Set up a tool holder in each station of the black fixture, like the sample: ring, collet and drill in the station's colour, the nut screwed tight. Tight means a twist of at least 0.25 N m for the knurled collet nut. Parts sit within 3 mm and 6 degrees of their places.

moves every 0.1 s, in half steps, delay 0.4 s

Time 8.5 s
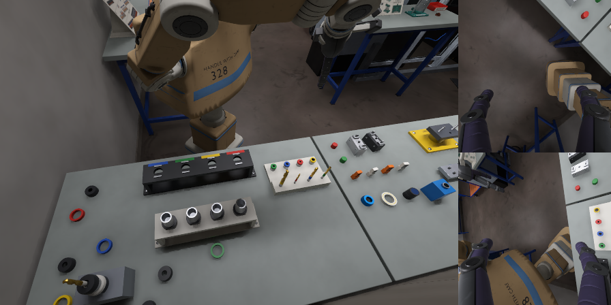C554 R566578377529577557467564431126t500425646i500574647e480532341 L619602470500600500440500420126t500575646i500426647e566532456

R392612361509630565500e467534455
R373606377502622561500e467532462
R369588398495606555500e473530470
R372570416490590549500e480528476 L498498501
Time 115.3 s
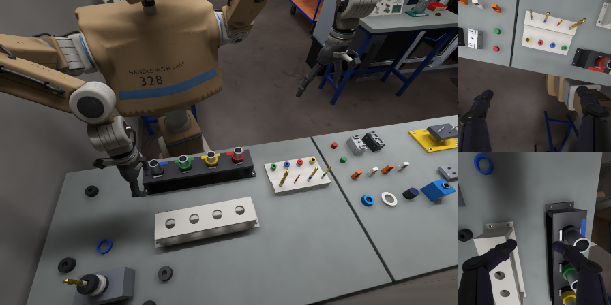C554 R433645319500600502496498600055t500464646i500536646e385549329 L574602390500600500409500458126t500575646i500426647e521531404

R432532433498512501500e466542488
R434540433498512501500e474540490
R437546436498510499500e480548490
R443556444498508499500e489558488
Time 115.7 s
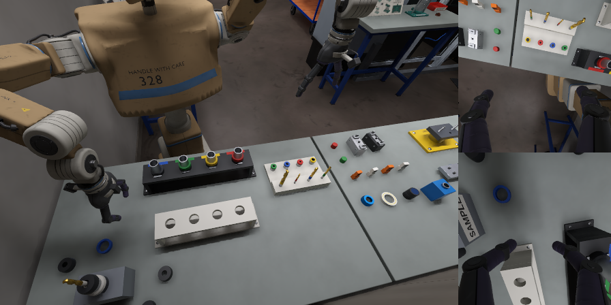C554 R417652304500600502504498600055t500464646i500536646e373559325 L574602390500600500409500458126t500575646i500426647e521531404

R454560456498508501500e499556489
R472556473498506501500e505550491
R490542491
R500522500
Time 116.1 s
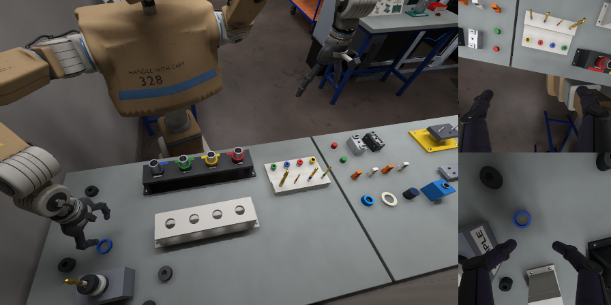C554 R404662290500600502512498599055t500464646i500536646e367569323 L574602390500600500409500458126t500575646i500426647e521531404

hold
hold
hold
hold
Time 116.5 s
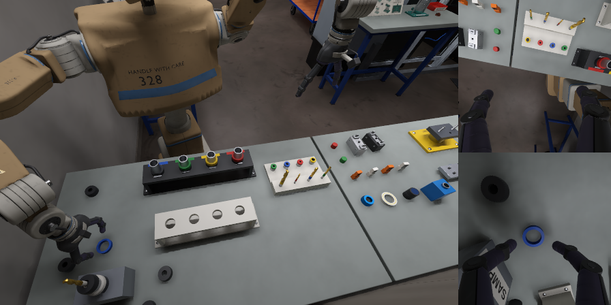C554 R400672286499600501515499599055t500464646i500536646e368576322 L574602390500600500409500458126t500575646i500426647e521531403

hold
R501496504
R503496505
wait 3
R499508502498502499500
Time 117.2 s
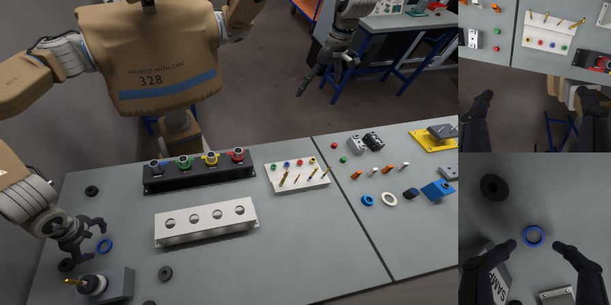C554 R400672286500600501515499599055t500464646i500536646e368576322 L574602390500600500409500458126t500575646i500426647e521531403

R500520500
R500532500498500499500
R499536502
R499530502
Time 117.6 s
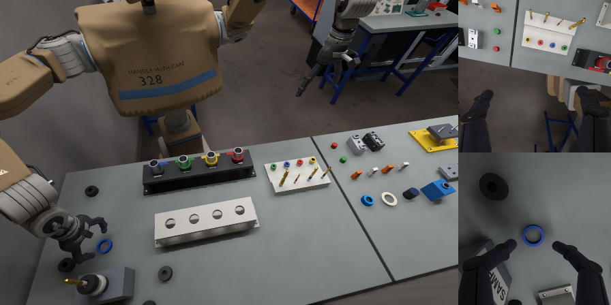C554 R400673286500600500515500599055t500464646i500536646e368577322 L574602390500600500409500458126t500575646i500426647e521531403

R501520502
R501510504
hold
Rt500505500i500495500
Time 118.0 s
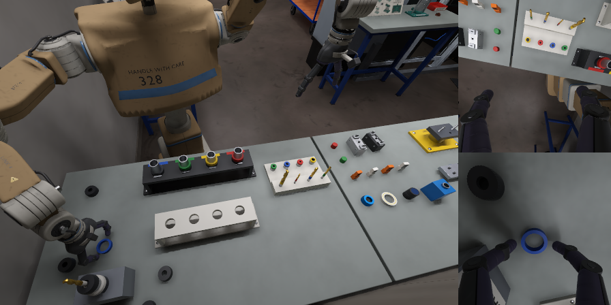C554 R400680286500600500515500599055t500464646i500536646e369581321 L574602390500600500409500458126t500575646i500426647e521531403

hold
Rt500505500
Rt500505500i500496500
Rt500505500i500496500
